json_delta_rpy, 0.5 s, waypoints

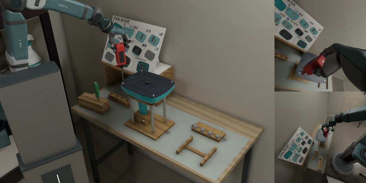R 124 -474 486, 0 1 -100, 10 -99 -1, 37, tips 15 20 124, 21 74 125, 4 71 125. Base. Camera -1278 78 1194, 77 -34 -54, -45 -89 -7

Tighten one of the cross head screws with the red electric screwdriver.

{"arm": {"position": {"x": -0.7, "y": 0.7, "z": 4.6}, "rotation": {"roll": -0.1, "pitch": 0.0, "yaw": 0.0}, "grip": 0.23, "thumb": {"thumb_x": 3.0, "thumb_y": 29.6, "thumb_z": -8.9}, "index": {"index_x": -0.6, "index_y": -18.4, "index_z": -5.2}, "middle": {"middle_x": 0.4, "middle_y": -10.4, "middle_z": -3.4}}}
